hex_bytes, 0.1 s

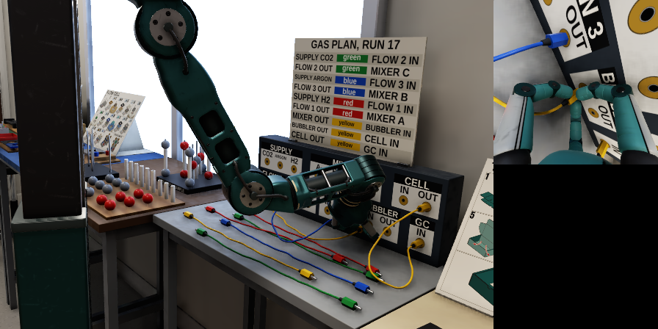R 311 412 1146, 47 65 60, 88 -38 -28, 12, tips 0 -14 137, 8 5 135, -16 9 137. Base. Camera 456, 1 22 98, 100 -3 0

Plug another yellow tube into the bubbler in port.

81080F7F9754860826FFF8008008007F37F37F28007F37F2800800800
